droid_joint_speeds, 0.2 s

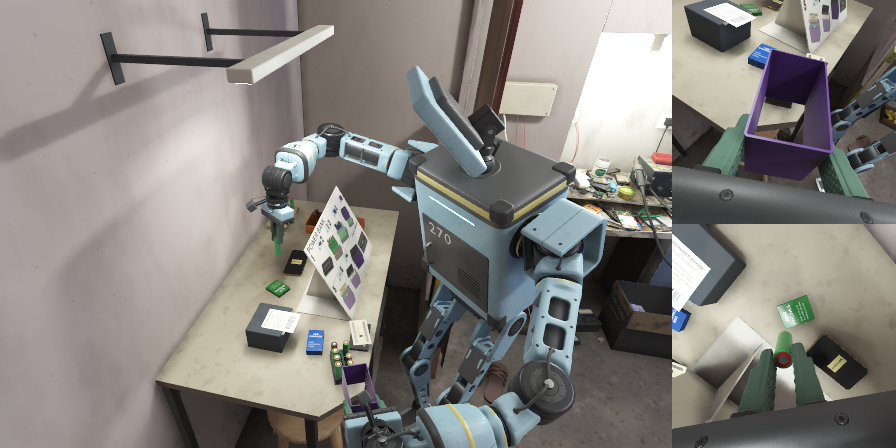R joints 123 62 -108 100 96 -80 22, 493 -368 233, 10 3 -99, 24 -97 -1, 17. L joints 81 38 -73 56 -46 87 -100, 530 207 143, -27 -82 -50, -95 32 -1, 59. Torso joints 487. Base. Camera 833 641 973, -40 -73 -55, -87 49 -1

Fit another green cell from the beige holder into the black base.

[-0.15, -0.58, 0.07, -0.22, 0.11, 0.15, -0.19, 0.92, 0.00, 0.00, 0.00, 0.00, 0.00, 0.00, 0.00, 0.55, 0.000, 0.000, 0.000, 0.00]
